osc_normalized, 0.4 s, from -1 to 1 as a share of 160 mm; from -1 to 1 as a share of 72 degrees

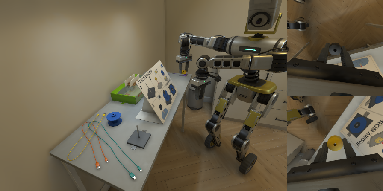R 347 -304 186, 0 -1 -100, 99 -16 0, 42. L 490 -40 132, 0 0 -100, 100 1 0, 32. Base. Camera 1120 405 575, -43 -76 -49, -84 54 -10

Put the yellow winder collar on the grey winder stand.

[0.129, 0.360, 0.149, 0.000, 0.000, 0.000, 0.41, 0.000, 0.000, 0.000, 0.000, 0.000, 0.000, 0.60, 0.000, 0.000, 0.000]
